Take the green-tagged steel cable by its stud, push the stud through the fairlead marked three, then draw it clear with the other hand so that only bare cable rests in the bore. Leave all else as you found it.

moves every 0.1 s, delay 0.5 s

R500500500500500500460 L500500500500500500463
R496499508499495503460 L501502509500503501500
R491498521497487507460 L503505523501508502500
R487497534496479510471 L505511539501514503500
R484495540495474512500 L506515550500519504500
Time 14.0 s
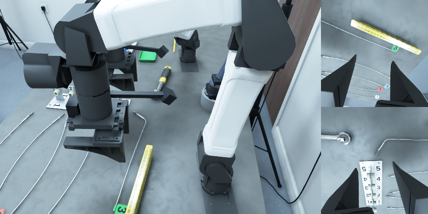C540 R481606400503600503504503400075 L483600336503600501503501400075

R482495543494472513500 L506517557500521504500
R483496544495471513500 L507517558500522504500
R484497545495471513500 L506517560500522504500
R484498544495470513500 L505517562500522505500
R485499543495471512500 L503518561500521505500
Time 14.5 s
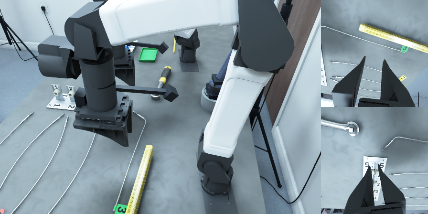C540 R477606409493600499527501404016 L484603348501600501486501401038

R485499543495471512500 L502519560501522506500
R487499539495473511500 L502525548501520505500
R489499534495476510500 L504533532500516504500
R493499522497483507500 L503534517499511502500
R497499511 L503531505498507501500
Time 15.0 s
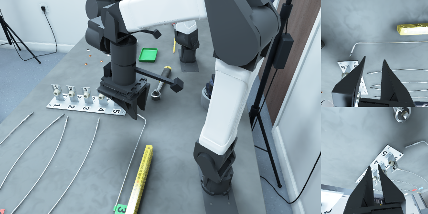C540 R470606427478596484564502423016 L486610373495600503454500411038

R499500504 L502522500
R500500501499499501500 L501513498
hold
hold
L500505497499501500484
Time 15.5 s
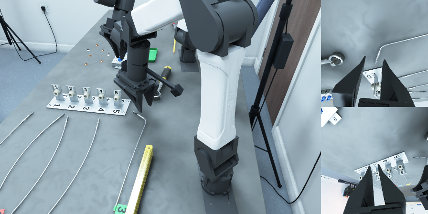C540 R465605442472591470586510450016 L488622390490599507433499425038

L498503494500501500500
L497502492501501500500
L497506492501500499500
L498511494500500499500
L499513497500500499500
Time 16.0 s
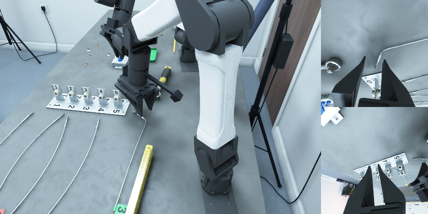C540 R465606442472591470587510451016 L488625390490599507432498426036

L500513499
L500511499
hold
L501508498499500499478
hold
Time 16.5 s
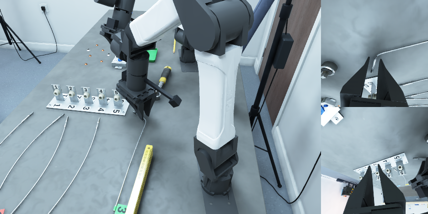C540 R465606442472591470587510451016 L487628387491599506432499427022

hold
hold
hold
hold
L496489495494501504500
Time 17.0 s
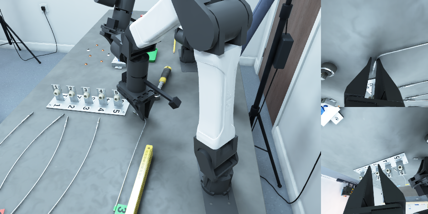C540 R465606442472591470587510451016 L487629388491599507432499427005

L491470491488501508500
L485454486480502512500
L481447484475505515500
L476446482473509515500
L469450482475514514500
L458465488484520510500
L448482494492527506500
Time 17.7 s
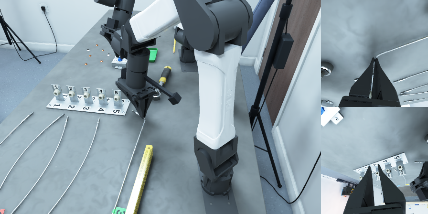C540 R465606442472591470587510451016 L485620384484598493432484429004

L442499499497531501500
L439507502499532499500
L439507504500532499500
L439507506501532499500
L449518506504529493500
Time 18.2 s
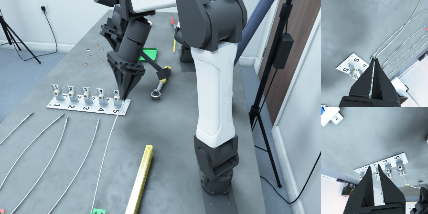C540 R465606442472591470587510451016 L469602378460588474423452458004

L462530507506525486500
L479536507508517480500
L492535508508511479500
L499527511506506484500
L501517514504503490500
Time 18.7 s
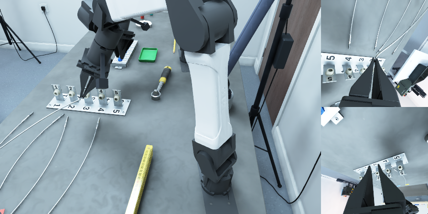C540 R465606442472591470587510451016 L442605381456590498410456500004

L499509513
L499505512
L500504509
hold
hold
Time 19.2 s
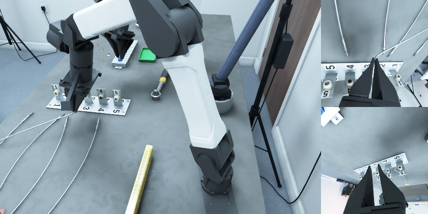C540 R465606442472591470587510451016 L439619385483598513403481514004

hold
L501501507501500499500
L502501511502501497500
L502502512502501497500
L502502511502501497500
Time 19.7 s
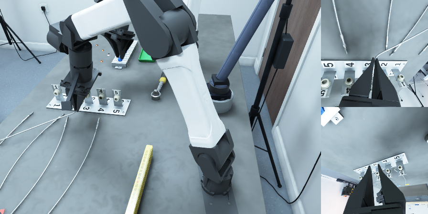C540 R465606442472591470587510451016 L439620387484598513403482514004

L502502508
hold
R500499500
hold
L501502503501500498500
L501502502504500496500
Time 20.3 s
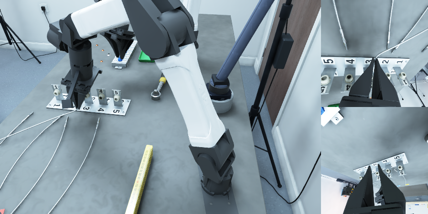C540 R465606442472591470587510451016 L439620391487598516402485515004

L501502501507501495500
L499501504506500498500
L498500507503499501500
L498500508501499503500
L500500510499500503500
L501500517498501503500
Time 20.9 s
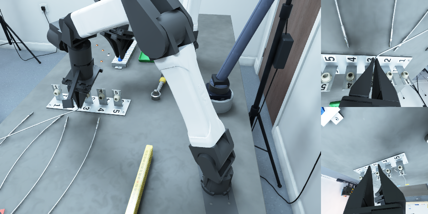C540 R465606442472591470587510451016 L440620391489598518402487514004

L502499522499501502500
L501498526506502501500
L501497523512503500500
L501497518511503500500
hold
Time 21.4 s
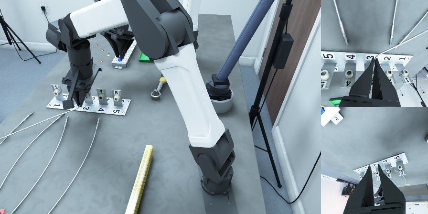C540 R465606443472591470587510451016 L440620394489597520402486514004

hold
L500496509506501501510
hold
L501496509505502500500
hold
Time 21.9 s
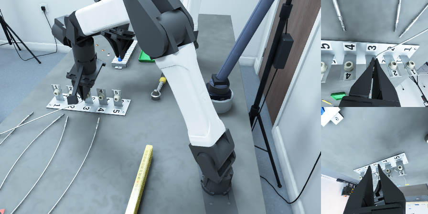C540 R465606443472591470587510451016 L441620401489596527402484515004

R498500499498499501504 L501494507
R489506492497495500500 L499484500503501501500
R478512484496489499500 L498475492501501501500
R467521475495484497500 L499473479500500500500
R460525470493481497500 L499475466500500499540
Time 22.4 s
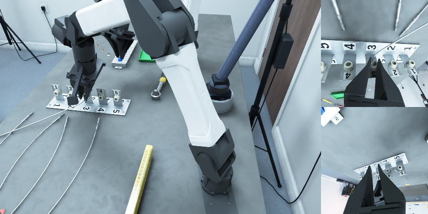C540 R465606443472591470587510451016 L441620401489595528403484515014

R458526467492480498500 L498476456501500500540
R461526467493481498500 L497477450501500500540
R470522467495485499500 L498480450501500499524
R479518469496490499500 L499482454
R487512474498496500500 L498482464502501500500
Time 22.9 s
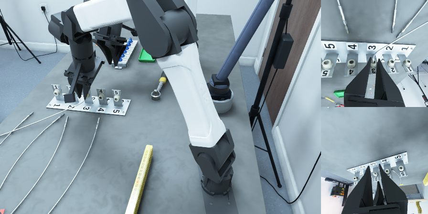C540 R455612435482590461594504467020 L440615394490596527402485516029

R493509477 L496481475502501502500
R496506483500499501500 L497485486
L498489494
L499491499502500502500
L499491501
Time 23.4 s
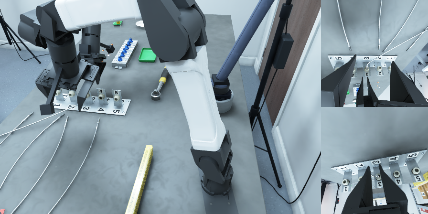C540 R443621422493588452599500486020 L437606373489596527402484515075

hold
R497501497500501500496
R497501494501501500500
R497500490
R498501488502500499500
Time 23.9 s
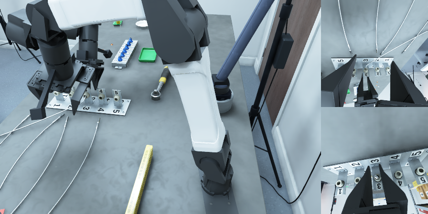C540 R443623419493588452599500487020 L437604369489595528402484515075

R498501488
R498502489
R499502491501501500484
hold
hold
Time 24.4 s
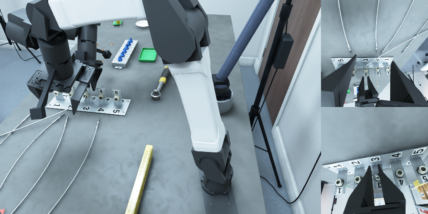C540 R442622417493588453599501487016 L437604369489595528402484515075

hold
hold
hold
R501500508500500500500
R503499518
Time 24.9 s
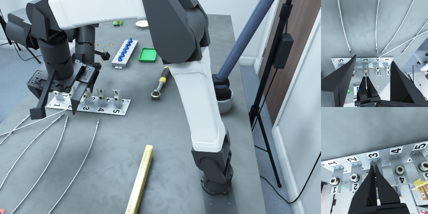C540 R442622413494588453599500487005 L437604369489595528402484515075

R507499526
R508499532
R507501533502501499500
R506503532
R505506536505501499500
R507509544508502498500
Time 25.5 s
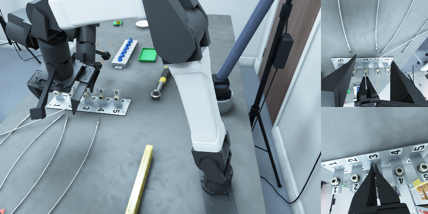C540 R443622417493588453599501487005 L437604369489595528402484515075

R509510545509503497500
R511510543
R510508533508503496500
hold
hold
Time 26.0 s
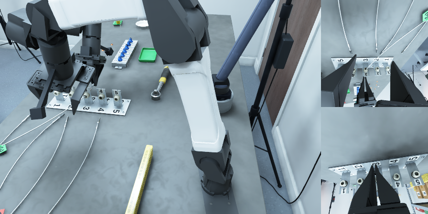C540 R444623427493587452599503489005 L437604369489595528402484515075

hold
R496501511
hold
hold
R496501510503502502514
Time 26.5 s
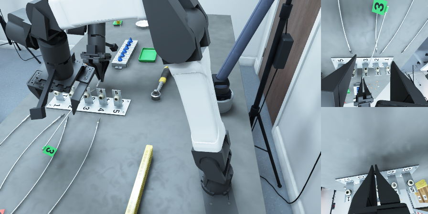C540 R447625435497590456599498489005 L437604369489595528402484515075

hold
hold
hold
R499497505
R500487502499499501500
